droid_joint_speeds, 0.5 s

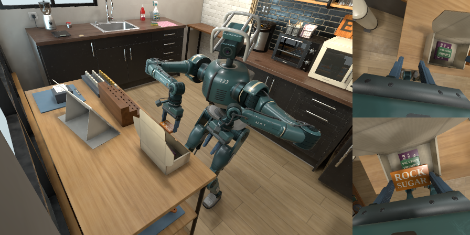R joints 99 13 -88 96 89 -91 83, 443 18 202, 17 1 -99, 0 -100 -1, 89. L joints 96 76 -83 132 86 -81 58, 396 261 210, 36 -12 -93, 0 -99 13, 40. Torso joints 367. Base. Camera 963 672 875, -52 -61 -60, -79 61 7

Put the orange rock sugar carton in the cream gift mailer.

[-0.31, -0.04, -0.22, -0.13, -0.31, 0.27, -0.11, 0.24, 0.00, 0.00, 0.00, 0.00, 0.00, 0.00, 0.00, 0.63, 0.001, 0.000, 0.000, 0.000]
